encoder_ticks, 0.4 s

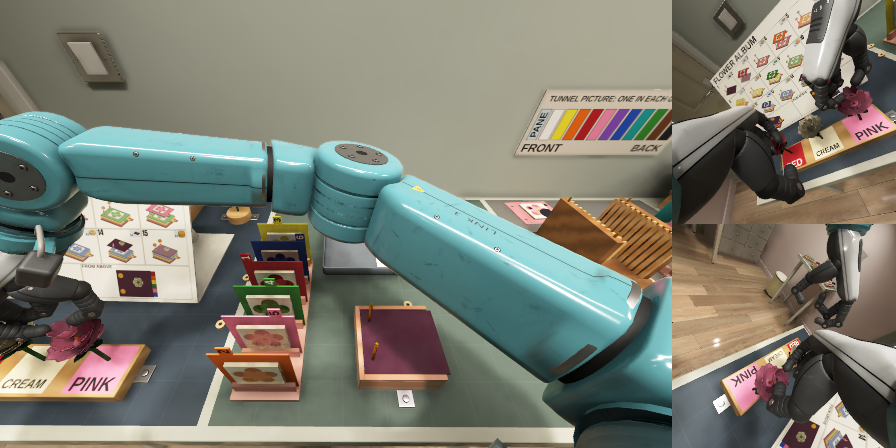R joints 109 -9 -78 67 91 -68 -7, 507 187 112, 0 -6 -100, 13 99 -6, 10, tips 17 28 106, 18 62 108, 6 44 71. L joints 86 79 -44 125 81 -81 31, 499 329 147, 0 0 -100, -98 22 0, 24, tips 16 -19 106, 17 -74 108, 6 -43 74. Torso joints 143. Base. Head -28 40. Camera 221 -40 402, 68 -36 -64, -47 -88 0
3292,1945,1164,2815,3084,1270,1973,10,17,28,106,18,62,108,6,44,71,3021,2944,1548,3470,2973,1125,2405,24,16,-19,106,17,-74,108,6,-43,74,143,0,0,2048,1729,2503

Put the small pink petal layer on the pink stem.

3306,1950,1116,2814,3122,1312,1968,9,17,29,105,18,62,107,6,44,70,3022,2944,1549,3470,2974,1124,2405,24,16,-19,107,17,-74,108,6,-43,74,143,0,0,2048,1729,2503
